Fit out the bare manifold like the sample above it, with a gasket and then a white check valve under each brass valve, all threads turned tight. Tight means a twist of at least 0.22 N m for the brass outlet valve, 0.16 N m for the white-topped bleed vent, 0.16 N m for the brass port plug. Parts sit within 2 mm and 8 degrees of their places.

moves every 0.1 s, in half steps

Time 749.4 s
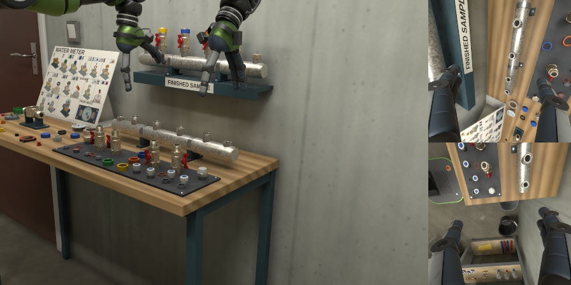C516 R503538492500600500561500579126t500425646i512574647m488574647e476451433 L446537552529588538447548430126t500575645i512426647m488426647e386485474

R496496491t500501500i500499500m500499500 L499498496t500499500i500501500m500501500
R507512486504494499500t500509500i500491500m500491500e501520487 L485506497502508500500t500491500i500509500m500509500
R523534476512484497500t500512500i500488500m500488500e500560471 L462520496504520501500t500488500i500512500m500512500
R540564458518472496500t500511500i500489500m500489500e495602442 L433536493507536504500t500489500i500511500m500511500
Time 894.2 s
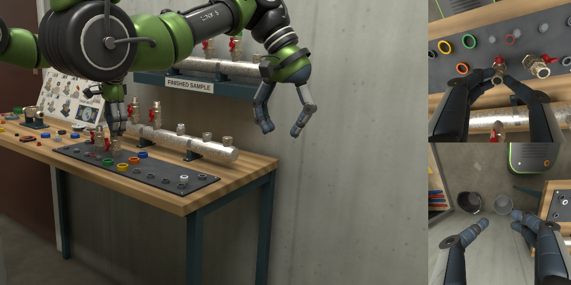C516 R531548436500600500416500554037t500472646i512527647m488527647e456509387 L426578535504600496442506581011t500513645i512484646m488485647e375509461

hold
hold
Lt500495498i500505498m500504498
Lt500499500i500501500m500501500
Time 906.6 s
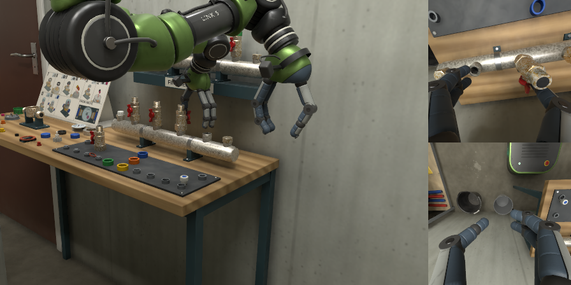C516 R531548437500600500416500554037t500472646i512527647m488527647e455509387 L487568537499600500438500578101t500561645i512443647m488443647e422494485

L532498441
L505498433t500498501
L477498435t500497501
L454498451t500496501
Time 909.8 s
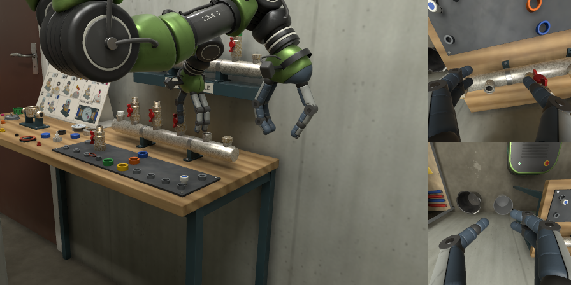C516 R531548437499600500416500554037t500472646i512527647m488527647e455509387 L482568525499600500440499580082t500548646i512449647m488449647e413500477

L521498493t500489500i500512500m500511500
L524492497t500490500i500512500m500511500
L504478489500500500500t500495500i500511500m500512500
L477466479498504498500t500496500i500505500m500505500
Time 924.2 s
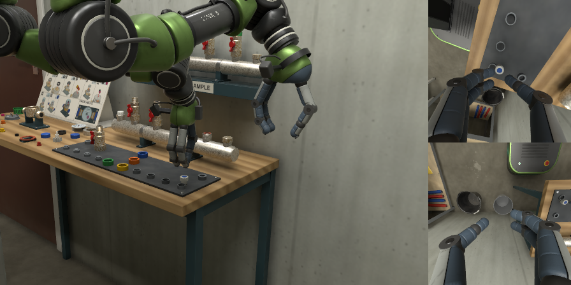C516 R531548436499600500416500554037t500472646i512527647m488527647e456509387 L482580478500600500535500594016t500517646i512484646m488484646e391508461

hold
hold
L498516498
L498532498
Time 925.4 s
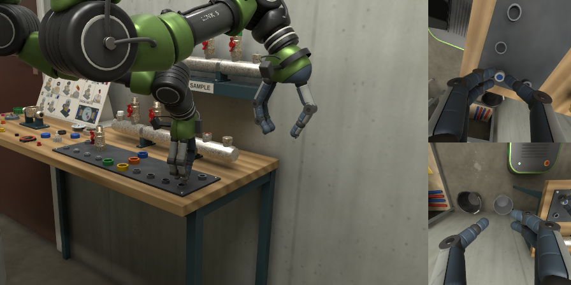C516 R531548436499600500416500554037t500472646i512527647m488527647e456509387 L482588478500600500535500594013t500515646i512485646m488485646e393508461

Lt500495500i500504500m500504500
Lt500500499i500504500m500504500
Li500504500m500504500
Lt500501500i500504500m500504500
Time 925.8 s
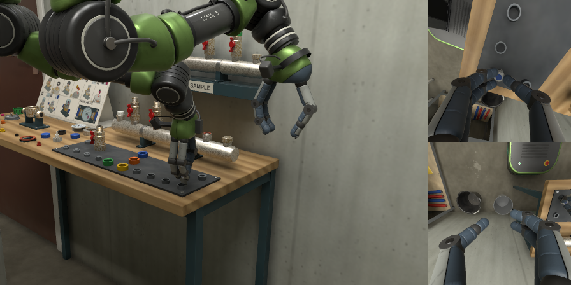C516 R531548436499600500416500554037t500472646i512527647m488527647e456509387 L482588478500600500535500594007t500514645i512490646m488489646e393508461

Li500505500m500504500
Lt500501500i500505500m500504500
Li500505500m500505500
Lt500497499i500501499m500501499
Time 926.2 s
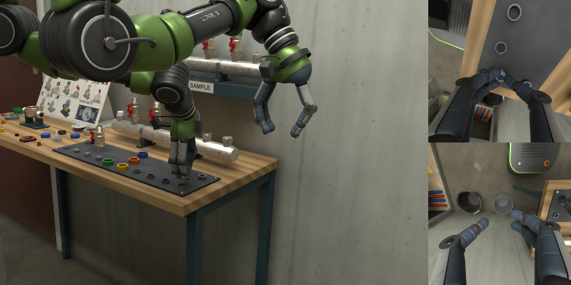C516 R531548436499600500416500554037t500472646i512527647m488527647e456509387 L482588478500600500535500594005t500516646i512493647m488493647e393508461

Lt500493498i500502498m500502499
hold
L498496500i500503498m500503498
L501478512t500496499i500503499
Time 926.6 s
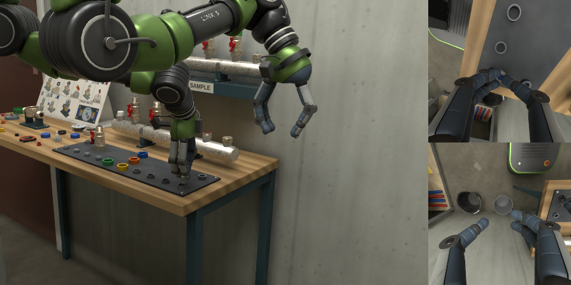C516 R531548436499600500416500554037t500472646i512527647m488527647e456509387 L482587478500600500535500594001t500512645i512494646m488493646e393508461

L505456530
L514442562502500500500
L521440590504500499500
L525442611
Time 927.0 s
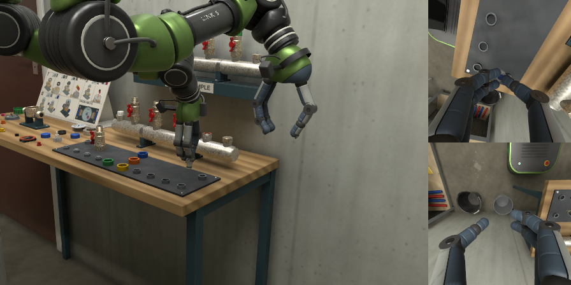C516 R531548436499600500416500554037t500472646i512527647m488527647e456509387 L485578489500600501535499594001t500512645i512493646m488493646e393508463

L527442617506500499500
L527444619505500497500
L527444619505500497500
L525444617506500499500
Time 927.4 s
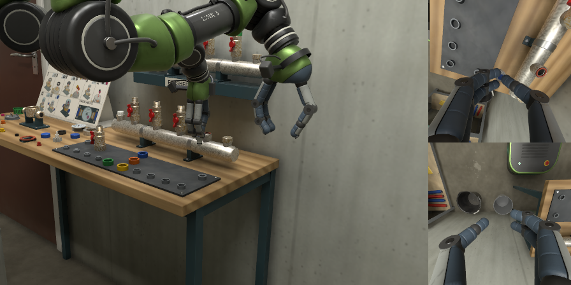C516 R531548436499600500416500554037t500472646i512527647m488527647e456509387 L490569510502600503535496594001t500512645i512493646m488493646e399506468

L524446614506500499500
L519454594
L515466573
L507478541
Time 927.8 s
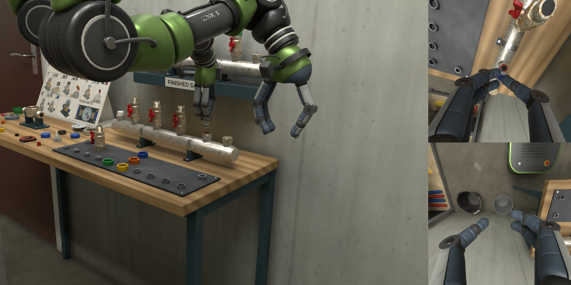C516 R531548437499600500416500554037t500472646i512527647m488527647e456509387 L494562526502600505535495593001t500512645i512493646m488493646e406504473

hold
hold
hold
hold
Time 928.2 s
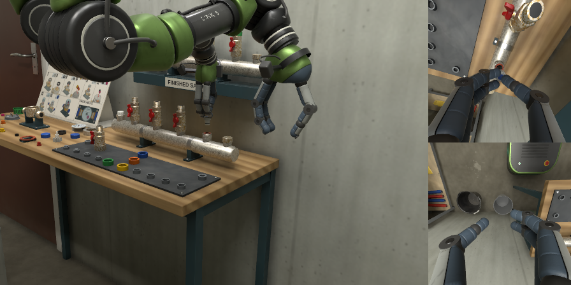C516 R531548436500600500416500554037t500472646i512527647m488527647e455509387 L494561527502600505535494593001t500512645i512493646m488493646e407503474

hold
L500516498
L500530498
L500538498
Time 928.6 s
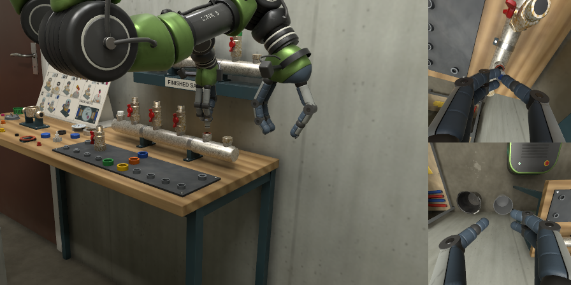C516 R531548436499600500416500554037t500472646i512527647m488527647e455509387 L494564527502600505535494593001t500512645i512493646m488493646e407503474

L500536498
L500532498
L498528498
hold
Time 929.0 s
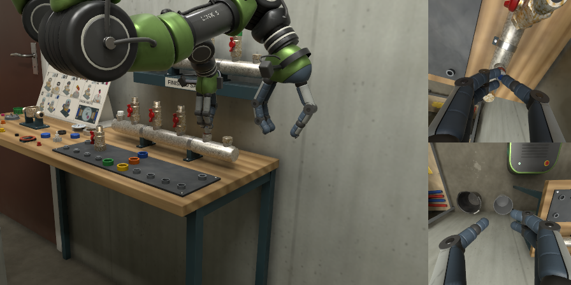C516 R531548436500600500416500554037t500472646i512527647m488527647e455509387 L494569527502600506535494593001t500512645i512493646m488493645e408503475

Lt500495498i500504498m500503499
Lt500494497i500505498m500504499
hold
hold
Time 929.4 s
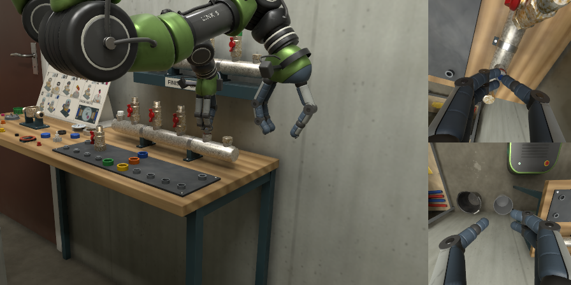C516 R531548436499600500416500554037t500472646i512527647m488527647e455509387 L494570527502600506535494593001t500512644i512493646m488493646e408503475

L498502498
Lt500495498i500504498m500503498
L498498498t500498499i500500499m500499499
L498494500496500501500t500502500i500495500m500494500
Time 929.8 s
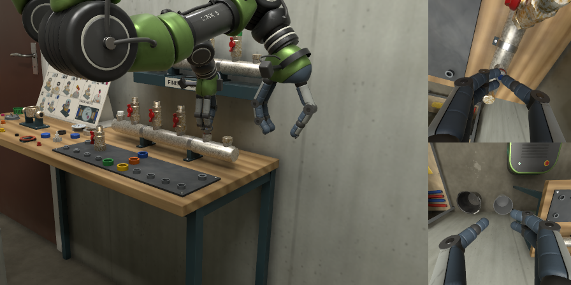C516 R531548436499600500416500554037t500472646i512527647m488527647e456509387 L494570527502600506535494593001t500512644i512493646m488493645e408503475

L499488504490500502500t500504501i500493500m500493501
L499488506488500503500i500493501
L499490504
hold
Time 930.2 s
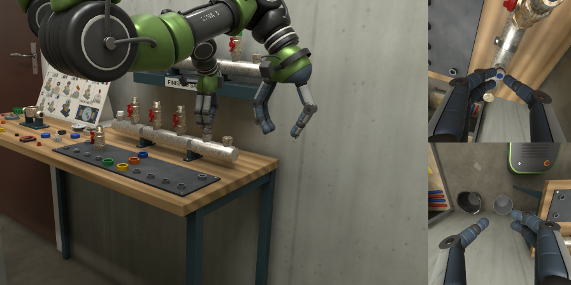C516 R531548436499600500416500554037t500472646i512527647m488527647e455509387 L494568528501600500535500594011t500515645i512486646m488487646e409502476

hold
hold
hold
hold
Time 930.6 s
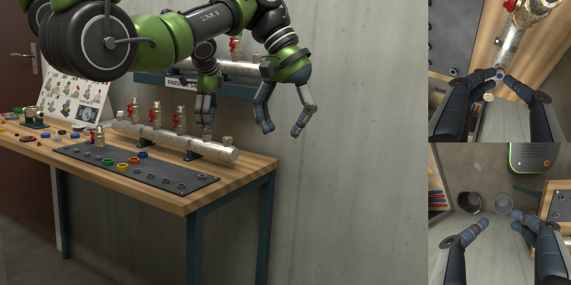C516 R531548436499600500416500554037t500472646i512527647m488527647e455509387 L494568528500600500535500594012t500515645i512486646m488487646e409502476

Lt500496500i500505500m500504500
hold
Lt500496500i500505500m500505500
Lt500496500i500505500m500505500
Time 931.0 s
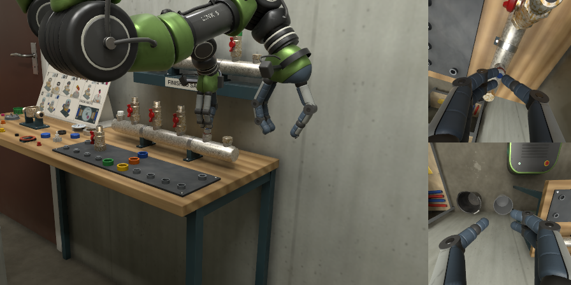C516 R531548436499600500416500554037t500472646i512527647m488527647e455509387 L494568528500600500535500594003t500511645i512491647m488491646e409502476

Lt500496500i500505500m500505500
Lt500496500i500505500m500505500
L498504500t500496500
L498512500t500495498i500504498m500504498
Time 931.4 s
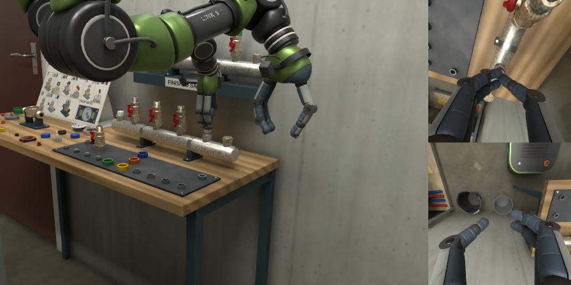C516 R531548436499600500416500554037t500472646i512527647m488527647e455509387 L494569528501600500535500594000t500507645i512495647m488495647e409502476

L498518500t500488495i500509496m500509496
L498522498t500482490i500514493m500515493
L497526497t500482490i500515493m500515493
L495530497
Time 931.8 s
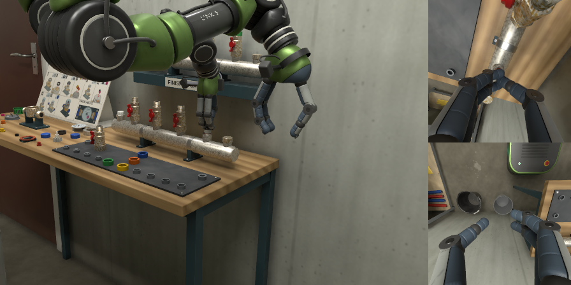C516 R531548436500600500416500554037t500472646i512527647m488527647e456509387 L495570528501600501535499594000t500503643i512500644m488499645e410501477

L495530495i500512494
hold
L493528495
hold
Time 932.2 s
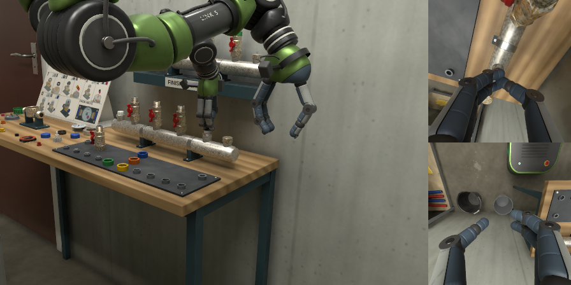C516 R531548436500600500416500554037t500472646i512527647m488527647e456509387 L495571528501600501535499594000t500502642i512500644m488500645e411501477

L493526495
hold
L493524495t500486493i500511495m500511494
L493516495t500494496i500504498m500504497
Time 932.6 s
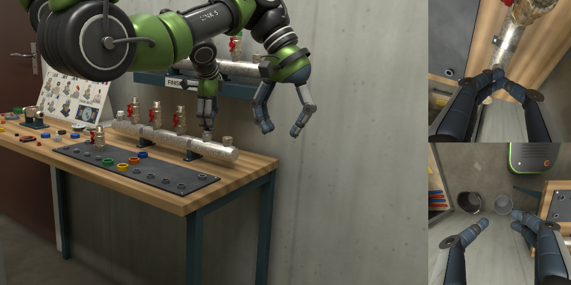C516 R531548436500600500416500554037t500472646i512527647m488527647e456509387 L495571528501600501535499594000t500502642i512500644m488499645e411501477

L493506495t500509502i500490502m500490501
L493498495t500519503i500480503m500480502
L490486494t500519503i500480503m500480502
L484466491t500516503i500482503m500483503
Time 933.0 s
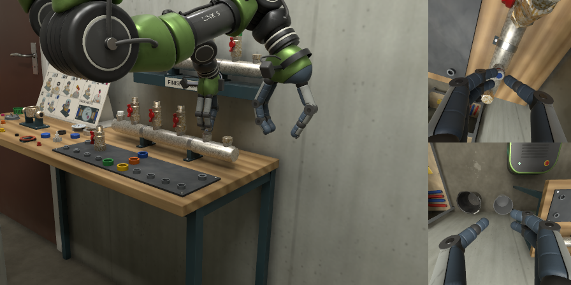C516 R532548437499600500416500554037t500472646i512527647m488527647e456509387 L495570528501600500535500594012t500516644i512488645m488485646e410502477

L472446486t500507501i500487502m500493501
L445446476i500495501
L414460464500498500500i500499500
L388480466i500501500
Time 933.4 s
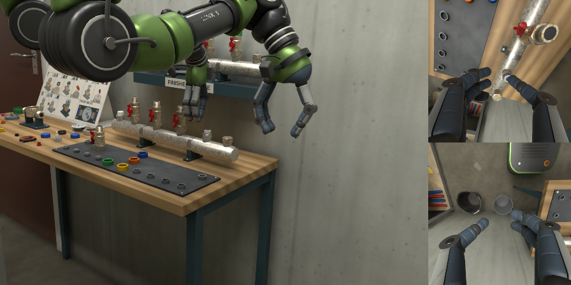C516 R531548436499600500416500554037t500472646i512527647m488527647e455509387 L487562525501600500535500594028t500523645i512477647m488478647e401505473

L374494478500496502500t500499500
L369506499
L367510518500496500500
L370514534500496500500
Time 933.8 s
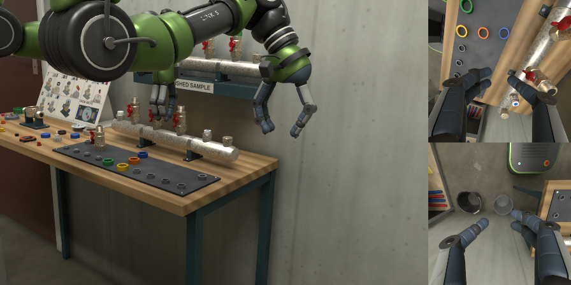C516 R531548436499600500416500554037t500472646i512527647m488527647e456509387 L462562524501600500533500595027t500522645i512478647m488478647e383509466

L372514544500496500500
L376516549
L374514551500496502500
L377514553
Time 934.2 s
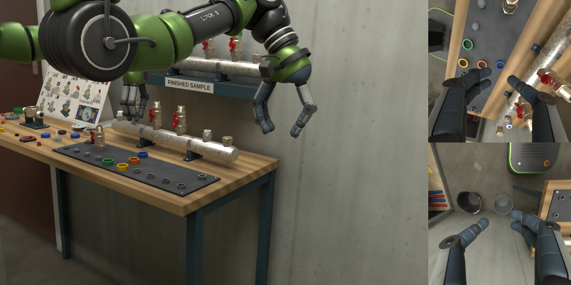C516 R531548437499600500416500554037t500472646i512527647m488527647e456509387 L441565533501600500531500595027t500522645i512478647m488478647e372509459

L377514553500496502500
L376516551
L382514550502496500500
L401510541
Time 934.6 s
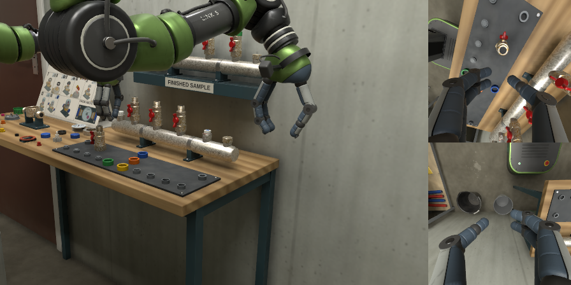C516 R531548437499600500416500554037t500472646i512527647m488527647e456509387 L420568542501600500529500596027t500522645i512478647m488478647e369509452

L423508530
L455504517
L479502507500500502500
hold
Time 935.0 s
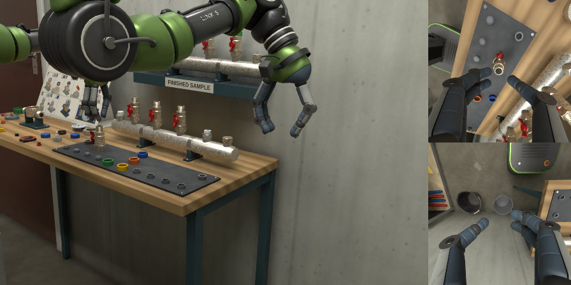C516 R531548437500600500416500554037t500472646i512527647m488527647e456509387 L413569545501600500528500596027t500522645i512478647m488478647e370509450

hold
hold
hold
L500518498
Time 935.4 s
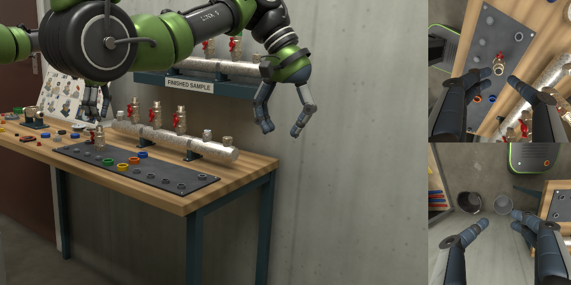C516 R531548437500600500416500554037t500472646i512527647m488527647e456509387 L413569545500600500528500596027t500522645i512478647m488478647e370509450

L500538498
L500552498
L498550498
L498534498
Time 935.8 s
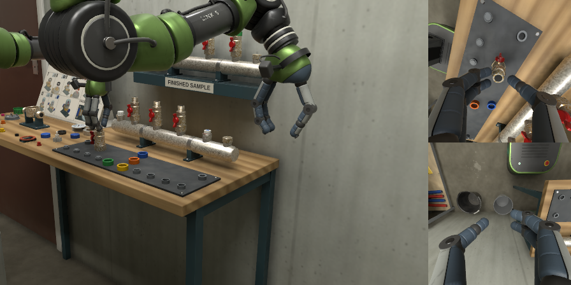C516 R531548437500600500416500554037t500472646i512527647m488527647e456509387 L413577545500600500529500596027t500522645i512478647m488478647e370509451

hold
hold
hold
Lt500496500i500504500m500505500
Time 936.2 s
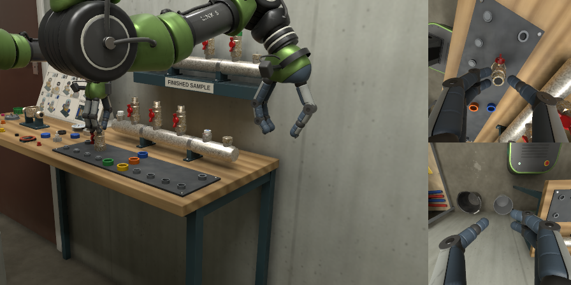C516 R531548437500600500416500554037t500472646i512527647m488527647e456509387 L413578545500600500528500596027t500522645i512478647m488478647e370509451

Lt500495500i500505500
Lt500495500i500505500m500505500
Lt500495500i500505500m500506500
Lt500495500i500505500m500505500
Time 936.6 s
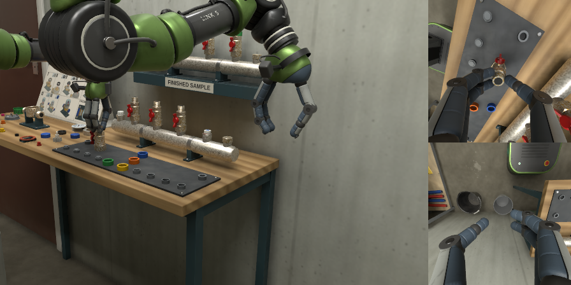C516 R531548437500600500416500554037t500472646i512527647m488527647e456509387 L413578545500600500528500596015t500516646i512484647m488485647e370509451

Lt500495500i500505500m500506500
Lt500499500i500501500m500502500
Lt500496498i500503498m500504498
Lt500493496i500505497m500506497
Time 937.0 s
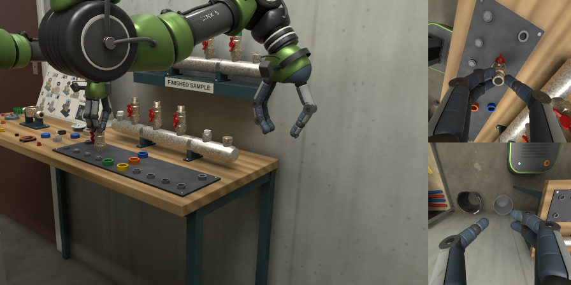C516 R531548437500600500416500554037t500472646i512527647m488527647e456509387 L413578545500600500528500596013t500515646i512485647m488486647e370509451

Lt500491496i500507497m500507497
Li500506498
L500490498
L500484498500494500500
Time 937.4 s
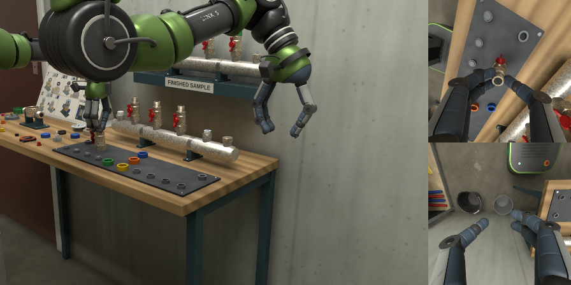C516 R531548437500600500416500554037t500472646i512527647m488527647e456509387 L413578545500600500528500596012t500515645i512485646m488486647e370509451

L498484498498464500500
L498490498496428501500
L498494500496398499500
L498496500496380499500
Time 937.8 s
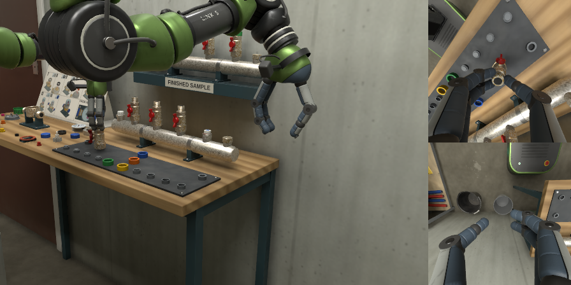C516 R531548437500600500416500554037t500472646i512527647m488527647e456509387 L412576545501600497487503599012t500515645i512485646m488486647e371509454

L496496501496370499500
L496496499496366499500
L496500499498392498500
L498506498498436498500
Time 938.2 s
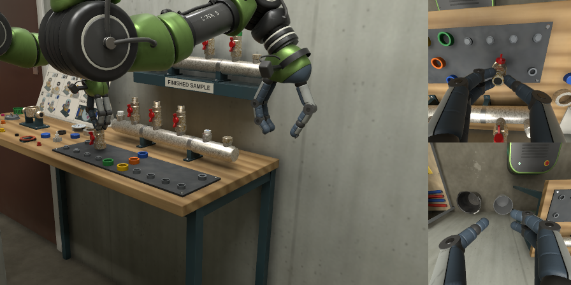C516 R531548437500600500416500554037t500472646i512527647m488527647e456509387 L412576545504600497425505566012t500514645i512485646m488486647e376509462

L500510498
L500508498
L500504498
hold
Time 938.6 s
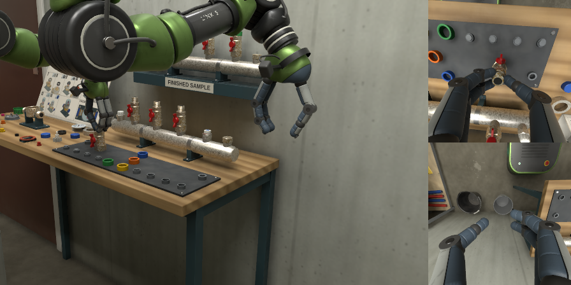C516 R531548436500600500416500554037t500472646i512527647m488527647e456509387 L412578545505600496421506562012t500514645i512485646m488486647e377509464

hold
Lt500493498
Lt500497499i500503499m500504499
Lt500501500i500499500m500499500
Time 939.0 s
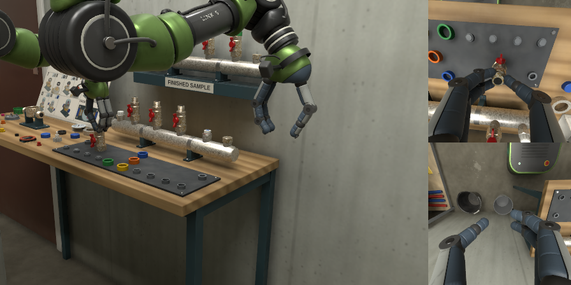C516 R531548437500600500416500554037t500472646i512527647m488527647e456509387 L412578545505600496422506562012t500515645i512485647m488486647e377509464

Lt500502500i500498500m500498500
Lt500503500i500497500m500497500
Lt500504500i500496500m500496500
Lt500506500i500493500m500492500
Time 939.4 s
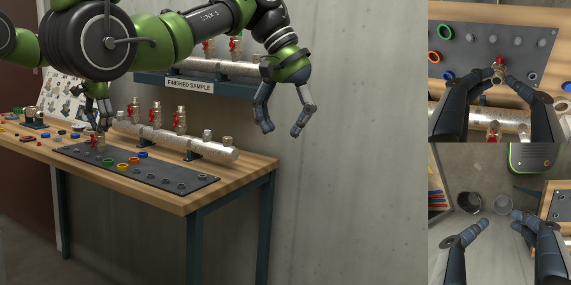C516 R531548437500600500416500554037t500472646i512527647m488527647e456509387 L412578545505600496422506562020t500519645i512481647m488482647e377509464

Lt500505500
Lt500504500i500497500m500496499
hold
hold
